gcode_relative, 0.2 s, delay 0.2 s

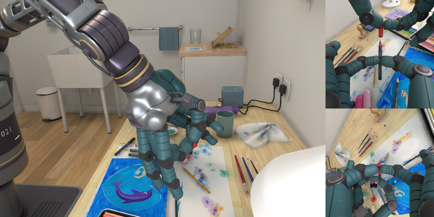R 964 -298 170, 50 24 -84, -51 -70 -50, 3, tips 0 -19 208, 37 125 232, 0 13 211, -37 124 232. L 931 -232 116, 60 -65 -47, -78 -61 -15, 2, tips 0 17 208, 37 -123 232, 0 -13 211, -37 -123 232. Camera 971 -868 514, -13 91 -38, 99 12 -4

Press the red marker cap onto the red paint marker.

T1 G91 G1 X-1.3 Y4.7 Z-2.8 A0.0 B0.0 C0.0 S0.0
T1 M100 (thumb) 0.0 1.5 -0.5
T1 M100 (middle) 0.0 -1.5 -1.0
T2 G91 G1 X0.0 Y0.0 Z0.0 A0.0 B0.0 C0.0 S0.3
